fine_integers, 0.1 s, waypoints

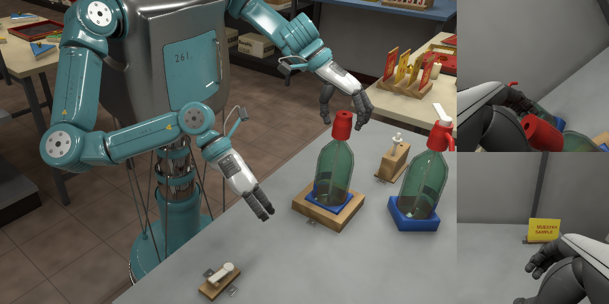R 530 -204 160, 27 41 -87, 83 -55 0, 39, tips 15 20 124, 24 74 125, 7 74 125. L 567 47 264, 14 4 -99, -98 -16 -14, 57, tips 15 -13 124, 24 -84 126, 6 -84 125. Base. Camera 873 -697 690, -55 62 -56, 75 66 -1
53039,-20402,15976,-24879,-13317,-6564,3920,1497,1959,12416,2357,7372,12521,654,7387,12528,56685,4686,26356,-23008,19562,-1283,5659,1508,-1253,12426,2390,-8436,12575,632,-8389,12507,0,0,0

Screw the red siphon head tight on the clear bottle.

53051,-20325,16064,-24867,-13374,-6536,3978,1607,1885,12296,2354,7349,12527,658,7468,12538,56661,4779,25540,-23691,20147,-296,5383,1511,-1125,12414,2390,-8240,12595,634,-8204,12502,-8,0,1
